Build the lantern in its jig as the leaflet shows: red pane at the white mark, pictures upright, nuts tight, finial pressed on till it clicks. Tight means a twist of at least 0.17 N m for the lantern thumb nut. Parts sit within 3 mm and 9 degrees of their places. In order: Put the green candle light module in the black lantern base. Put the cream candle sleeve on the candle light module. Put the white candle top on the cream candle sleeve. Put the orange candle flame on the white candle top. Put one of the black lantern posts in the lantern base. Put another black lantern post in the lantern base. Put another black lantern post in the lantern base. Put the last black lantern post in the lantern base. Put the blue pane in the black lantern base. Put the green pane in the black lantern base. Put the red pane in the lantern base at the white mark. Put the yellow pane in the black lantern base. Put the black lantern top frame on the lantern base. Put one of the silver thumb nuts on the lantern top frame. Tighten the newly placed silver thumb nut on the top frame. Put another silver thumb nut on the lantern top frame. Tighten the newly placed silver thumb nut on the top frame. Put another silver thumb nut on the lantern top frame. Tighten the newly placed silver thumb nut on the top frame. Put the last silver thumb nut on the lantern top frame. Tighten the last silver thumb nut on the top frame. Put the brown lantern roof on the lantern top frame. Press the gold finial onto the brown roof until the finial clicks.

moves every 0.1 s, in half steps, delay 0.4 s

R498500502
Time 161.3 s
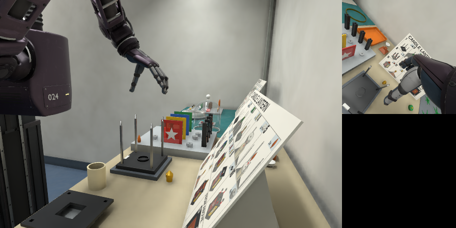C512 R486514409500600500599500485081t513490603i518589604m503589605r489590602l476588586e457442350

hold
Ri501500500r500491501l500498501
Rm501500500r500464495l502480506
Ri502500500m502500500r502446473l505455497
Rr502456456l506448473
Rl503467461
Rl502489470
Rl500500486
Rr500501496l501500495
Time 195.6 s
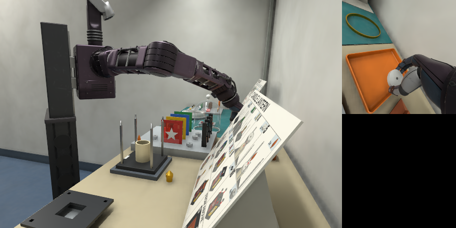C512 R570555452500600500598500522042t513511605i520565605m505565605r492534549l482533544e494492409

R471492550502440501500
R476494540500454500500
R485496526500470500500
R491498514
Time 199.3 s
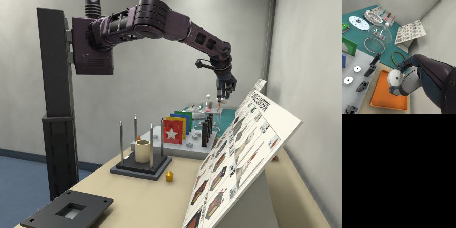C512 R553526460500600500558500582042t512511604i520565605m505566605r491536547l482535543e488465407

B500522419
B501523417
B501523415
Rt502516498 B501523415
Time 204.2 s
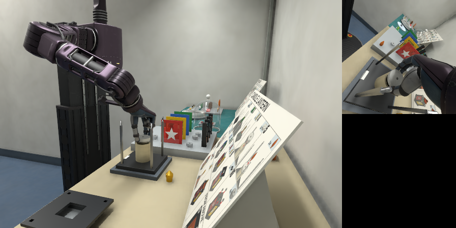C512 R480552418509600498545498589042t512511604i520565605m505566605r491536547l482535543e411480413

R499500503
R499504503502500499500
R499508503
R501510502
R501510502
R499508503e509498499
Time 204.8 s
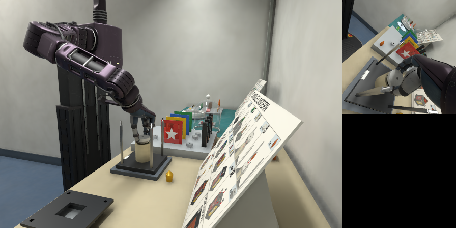C512 R480553418509600498545498589042t512511604i520565605m505566605r491536547l482535543e411480413

R499504503e504496499
Rt502516498
R499498503
hold
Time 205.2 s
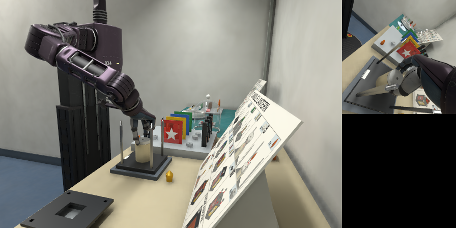C512 R480555418510600499545497589042t512511604i520565605m505566605r491536547l482535543e412482413

hold
hold
hold
hold
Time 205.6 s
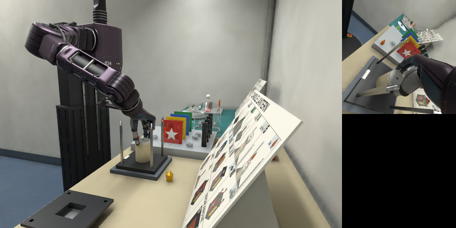C512 R480555418510600499545497589042t512511604i520565605m505566605r491536547l482535543e412481413

R498500501t501508499i500496499m500496499
Rt499500500i500499500m500499500
Rt500498500i500502500m500502500
R499498503t500496500i500504500m500504500
Rt500493500i500509500m500509500r500500501l500500501
Rr500497503l500498504
Rt500497500m500505500r500498505l500499503
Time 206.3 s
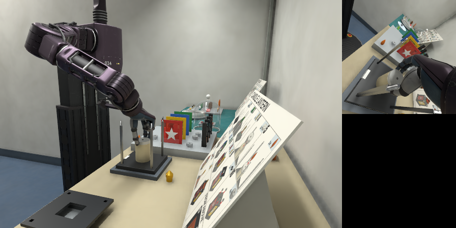C512 R480555418510600499545497589043t512510604i520565605m505566605r491536547l482535543e412481413

Rt501500500m500501500r500499503l501499505
R499484503r500500502
R499458503r500500502l501499503
R499428510501506502500l500499502
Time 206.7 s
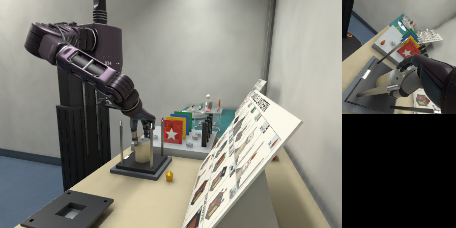C512 R480555418510600499545497589057t512504604i520573605m505574605r491535548l482534544e412481413

R497406524501512502500r500500502l500500501
R490404543502522503500r500500502l500500501
R486414562501534504500
R484440573502542506500r500500502
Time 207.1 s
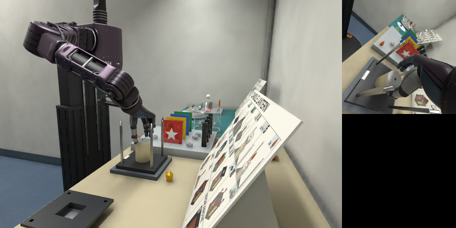C512 R480552418510600499545497589058t513504604i520575605m505575605r491534552l482533548e411479412

R484464578503544505500
R484484578503546505500
R484496580503546505500e485472503
R484516580505544504500
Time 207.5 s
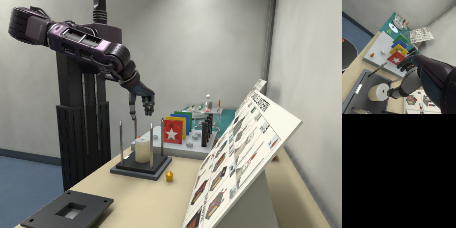C512 R478534425507600498558498581058t513504604i520575605m505575605r491533554l482533550e401470411

R482538579505544504500
R484564570505540504500
R490588554504532502500
R495600537501522502500
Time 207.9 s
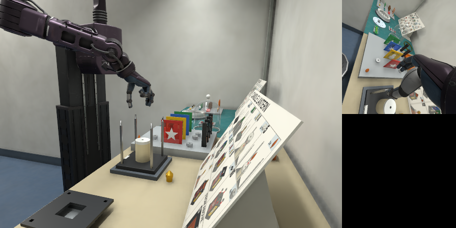C512 R475529440503600497581499559058t513504604i520575605m505575605r491533556l482533550e395464411

R498596518501512502500
R498574508500506500500
R499548503
R500522500
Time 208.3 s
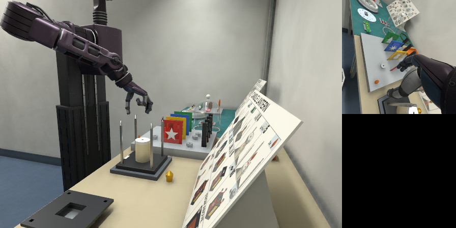C512 R472541454500600500593500536058t513504604i520575605m505575605r491533556l482533550e400470411

R500508500
hold
hold
hold
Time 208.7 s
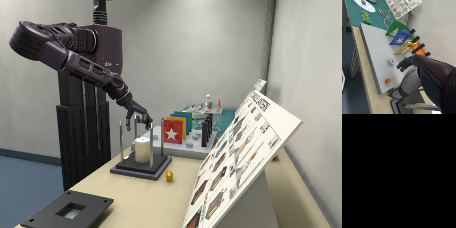C512 R471556456499600500595500531058t513504604i520575605m505575605r491533556l482533550e403481412

R502514503t500513500i500488500m500488500
R504530507
R504542507t500512500i500488500m500488500
R502540503t500501500i500499500m500499500
R499530503t500506499i499497499m500497499r500500499l500500499
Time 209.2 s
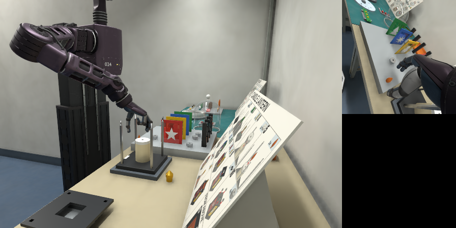C512 R471558456500600500595500531058t513504604i520575605m505575605r491533556l482533550e403482412

R499516503t500503500i500496500m500496500r500501500l501500500
Rm500496500
Rt500501500i500499500m500499500
Rt500508499i499497500m500496499r500500498l500500499
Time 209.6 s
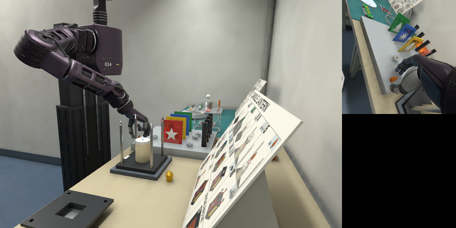C512 R472565457499600500595500531033t513516604i520562605m505562606r491533556l482533550e405487413

Rt500501500i500499500m500498500r500499500l499500500
Rt500506499i500496499m500496499r500500499l500500499
Rt500502501i500495500m500496500r500500501l500500501
Rm500496500
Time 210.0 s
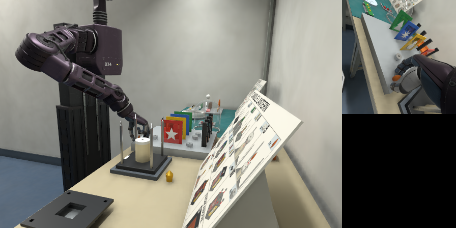C512 R472567457500600500595500531027t513519604i520559605m505559605r492534556l483533550e405488414

Rt500502501m500496501
Rt500504500i500496500m500496500
Rt500505500i500495500m500495500
Rt500505500m500495500
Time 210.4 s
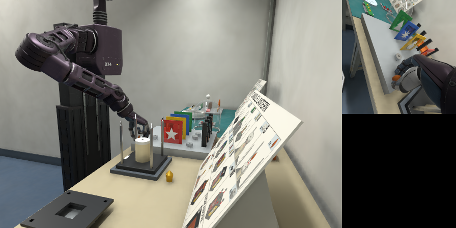C512 R472567457500600500595500531018t513525604i520555605m505555605r492534555l482533549e405488414

Rt499500500i500495500m500495500
Rt500505498i500498499m500499499
Rt501511496i499496498m500497497r500500498l500500498
Rt502518493i499495497m500495496l501500498
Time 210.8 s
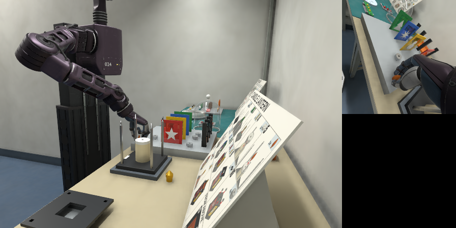C512 R472567457500600500595500531010t513528605i520551605m505550605r492534556l482533550e405488414

R500486500t502515495r500500497
R500462500500498500500t501514495i499493497m499493497l501501498
R502434496500496500500t501513496r500500498l501500498
R504412488500490500500i498493498r500500498l500500498
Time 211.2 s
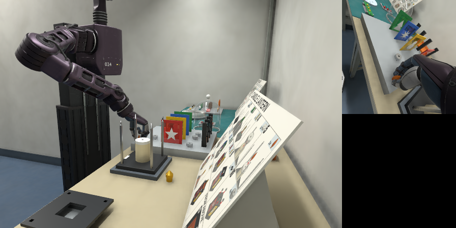C512 R472567457500600500595500531008t513528604i520549605m505549605r492534555l482533550e405488414

R506402472500484500500
R509400458498476501500r500500498l500500498
R512408446498468501500e478428500
R516420437501464502500r500500498l500501498e472470502
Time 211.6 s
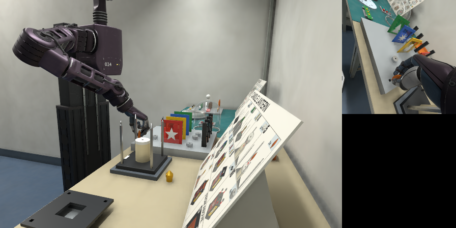C512 R472560456500600500595500532006t513530604i520549605m505549605r492534552l483533547e404484412

R518428433501460502500e481492500
R517430431501458502500
R517438431500458500500r500501499l500501499
R517450431500458500500
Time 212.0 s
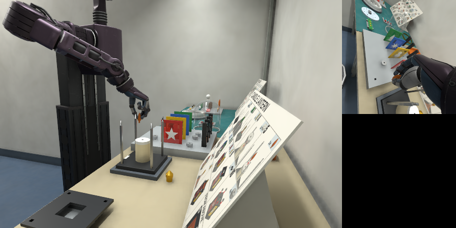C512 R473541448500600499589501546006t513530604i520549605m504549605r492534550l482533545e400467411

R517472431500458500500
R517506431500458500500
R515542442500464500500r500501499
R510578460498474501500
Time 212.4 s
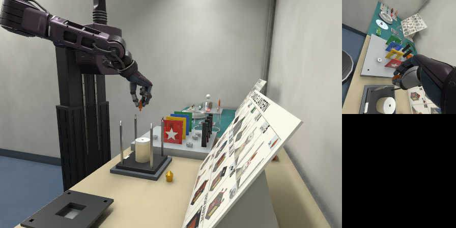C512 R476527434499600500573501568006t513530604i520549605m504549605r492534549l482534544e398466411

R505594478498486501500e538540506
R500590493
R499566498
R499538503
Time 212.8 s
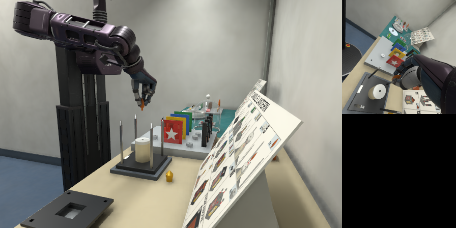C512 R479527420500600500551500586006t513530604i520549605m504549605r492535548l482535543e407468411

R499518503
hold
hold
hold
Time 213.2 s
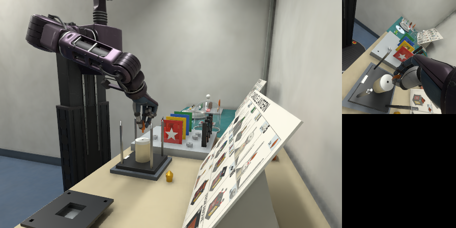C512 R480544417499600500546500589006t513530604i520549605m504549605r492535547l482535543e414476412

R498502501502500503500
R498506501503500505500
hold
R498500501499500503500
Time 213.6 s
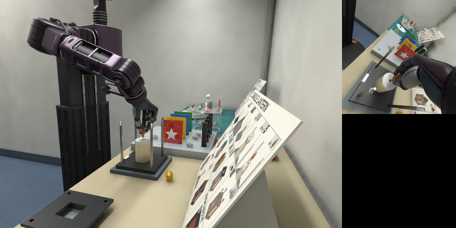C512 R480546417499600500546501589006t513530604i520549605m504549605r492535547l482535543e414478413

R498498501
hold
Rt500512495i499492497r499501499
hold
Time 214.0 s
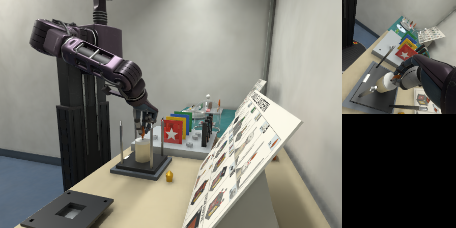C512 R480547417497600501546500589006t513530604i520549605m504549605r492535547l482535543e415478413

hold
R499500503502500499500
hold
R501504502503500501500
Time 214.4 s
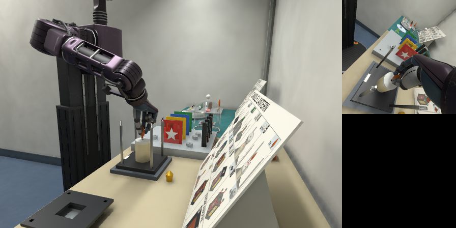C512 R480547417496600501546501589006t513530604i520549605m504549605r492536547l482535543e416478413

R501508502
R501510502
R501510504
R499510503
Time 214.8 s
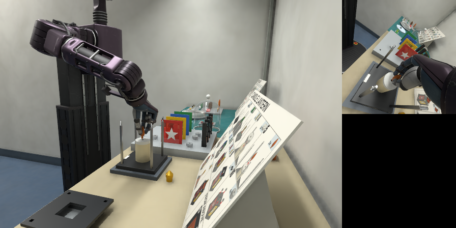C512 R480548417496600502546500589006t512530604i520548605m504549605r491536547l482535543e416479413

R499510503
R499508503
hold
hold
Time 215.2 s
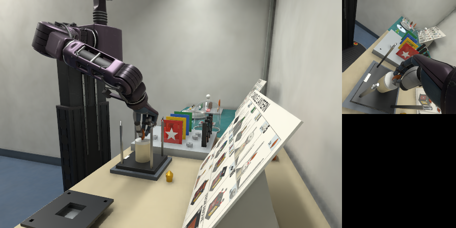C512 R480550417496600503546499589006t512530604i520548605m504549605r491536547l482535543e417480413

hold
hold
Rt501510497i499495498m500495498
Rt500503499i499498499m500498499
